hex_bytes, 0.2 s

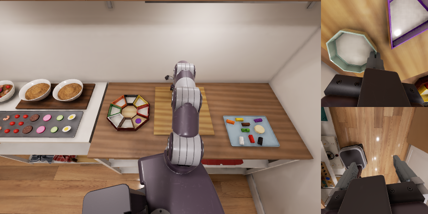R 522 592 -416, 0 100 0, 21 0 -98, 94. L 118 805 653, 0 100 0, -71 0 -70, 2. Base. Head 78 56. Camera 844, 0 83 56, 100 0 0

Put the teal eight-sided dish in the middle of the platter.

8007FB7FE8008008000008077FD6EF800800800FF8800800800800800
